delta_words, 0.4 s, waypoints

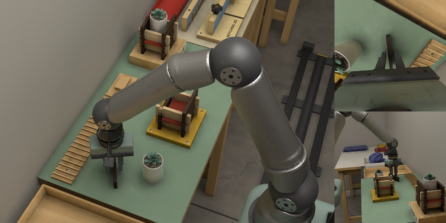R -121 1104 750, 0 100 0, -99 0 -11, 24. Camera 1135, 2 76 65, 100 -2 0

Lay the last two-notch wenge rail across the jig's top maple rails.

R right 1 down 4 near 1
